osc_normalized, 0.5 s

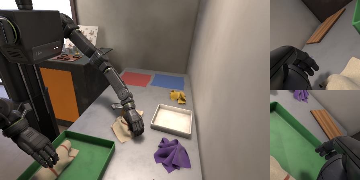R 381 -392 942, -5 0 -100, 100 1 -5, 81, tips 13 -11 103, 17 89 104, 4 90 105, -11 90 102, -24 88 86. L 618 -93 831, 22 -26 -94, -61 72 -34, 40, tips 13 -13 105, 18 -66 105, 3 -65 105, -10 -66 102, -24 -67 92. Base. Camera 755 -643 1383, -22 85 -48, 97 26 3

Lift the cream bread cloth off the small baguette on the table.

[0.000, 0.000, 0.000, 0.000, 0.000, 0.000, -1.00, 0.000, 0.000, 0.000, 0.000, 0.000, 0.000, 0.000, 0.000, 0.000, 0.000, 0.000, 0.000, 0.000, 0.000, 0.000, 0.001, 0.012, 0.075, 0.021, 0.002, 0.014, -0.60, 0.000, 0.091, 0.000, -0.001, -0.081, 0.005, 0.000, -0.085, 0.000, -0.002, -0.084, -0.002, 0.001, -0.074, -0.012, 0.000, 0.000, 0.000]
